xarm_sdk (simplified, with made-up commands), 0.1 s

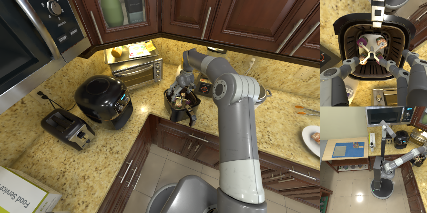R 601 464 225, -4 3 -100, -86 50 5, 55, tips 0 -52 176, 30 87 178, 0 26 178, -30 87 178. Base. Head 37 54. Camera -2 201 932, 47 36 -81, 60 -80 0
arm.set_servo_cartesian([601.0, 464.0, 225.4, 177.3, 0.3, -120.3])
arm.set_gripper_position(307)
arm.move_thumb(0.0, -52.2, 175.5)
arm.move_index(30.3, 86.7, 178.0)
arm.move_middle(0.0, 26.0, 177.6)
arm.move_ring(-30.3, 87.2, 177.9)
base.move(0.0, 0.0, 0.0)
head.move(37.2, 53.7)

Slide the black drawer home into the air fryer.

arm.set_servo_cartesian([601.8, 463.6, 232.3, 177.2, 0.1, -120.3])
arm.set_gripper_position(310)
arm.move_thumb(0.0, -51.7, 175.3)
arm.move_index(30.3, 86.3, 178.1)
arm.move_middle(0.0, 26.0, 177.8)
arm.move_ring(-30.3, 86.9, 178.0)
